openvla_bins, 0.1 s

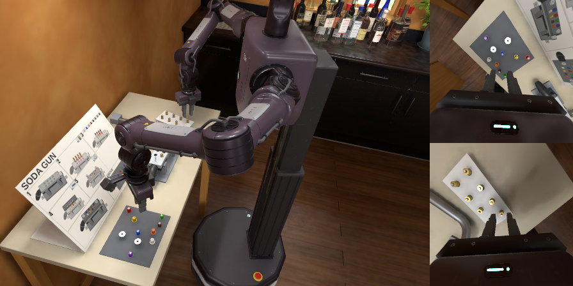R -129 -139 1492, -8 75 66, 85 -29 44, 24. L -229 188 966, -9 75 66, -53 -59 61, 25. Base. Camera 1812, 9 -75 -66

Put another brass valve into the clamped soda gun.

128 129 128 128 128 128 55 128 128 128 128 128 128 58 128 128 128
